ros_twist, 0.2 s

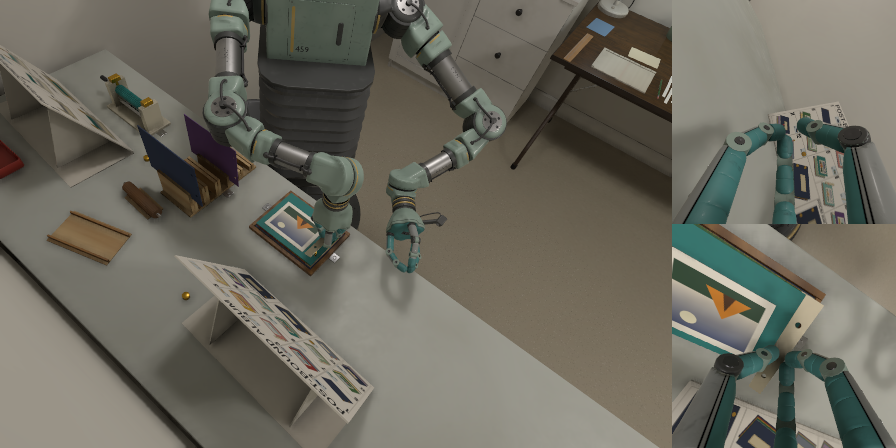R 552 32 78, -1 0 -100, 67 74 -1, 7, tips 0 -15 148, 5 7 145, -7 8 144. L 651 213 111, 99 -8 -8, 9 13 99, 11, tips 0 25 146, 7 -3 146, -7 -3 146. Base. Camera 1113 -89 968, -55 13 -82, 5 99 12

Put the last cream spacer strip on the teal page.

right_twist: {linear: {x: -0.002, y: 0.002, z: -0.025}, angular: {x: -0.01, y: -0.01, z: 0.00}}
right_gripper: {position: 0.000}
right_thumb: {thumb_x: 0.000, thumb_y: 0.000, thumb_z: 0.000}
right_index: {index_x: 0.000, index_y: 0.000, index_z: 0.000}
right_middle: {middle_x: 0.000, middle_y: 0.000, middle_z: 0.000}
left_twist: {linear: {x: 0.000, y: -0.002, z: 0.000}, angular: {x: 0.00, y: 0.00, z: 0.00}}
left_gripper: {position: 0.009}
left_thumb: {thumb_x: 0.000, thumb_y: 0.000, thumb_z: 0.000}
left_index: {index_x: 0.000, index_y: 0.000, index_z: 0.000}
left_middle: {middle_x: 0.000, middle_y: 0.000, middle_z: 0.000}
cmd_vel: {linear: {x: 0.000, y: 0.000}, angular: {z: 0.00}}
